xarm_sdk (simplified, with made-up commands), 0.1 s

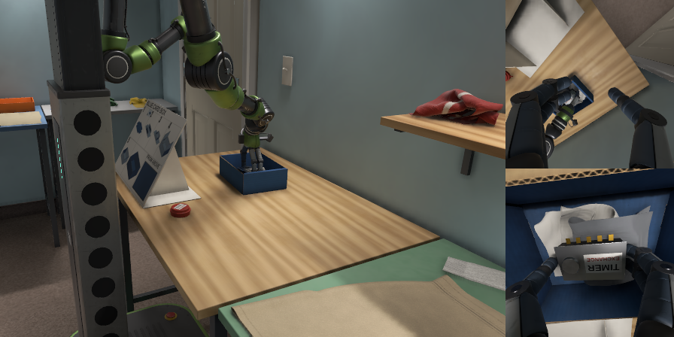R 454 83 43, -1 -1 -100, -9 -100 1, 95, tips 0 -57 145, 12 56 147, -12 56 147. L 376 309 337, 0 0 -100, 76 66 0, 54, tips 0 36 146, 12 -35 147, -12 -35 146. Base. Camera -278 -1198 537, 48 82 -32, 87 -50 3
right.set_servo_cartesian([454.5, 82.6, 43.1, 179.7, 0.3, -5.4])
right.set_gripper_position(643)
right.move_thumb(0.0, -56.8, 145.1)
right.move_index(11.5, 55.7, 146.6)
right.move_middle(-11.5, 55.6, 146.7)
left.set_servo_cartesian([376.1, 309.0, 337.5, 179.9, -0.1, 131.0])
left.set_gripper_position(367)
left.move_thumb(0.0, 36.3, 145.7)
left.move_index(11.5, -35.2, 146.6)
left.move_middle(-11.5, -35.2, 146.4)
base.move(0.0, 0.0, 0.0)

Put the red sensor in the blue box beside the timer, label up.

right.set_gripper_position(672)
right.move_thumb(0.0, -59.2, 145.1)
right.move_index(11.5, 56.9, 146.7)
right.move_middle(-11.5, 56.8, 146.7)
left.set_servo_cartesian([376.1, 308.9, 337.4, 179.9, -0.1, 131.0])
left.set_gripper_position(370)
left.move_thumb(0.0, 36.6, 145.7)
left.move_middle(-11.5, -35.4, 146.4)
base.move(0.1, 0.1, 0.0)
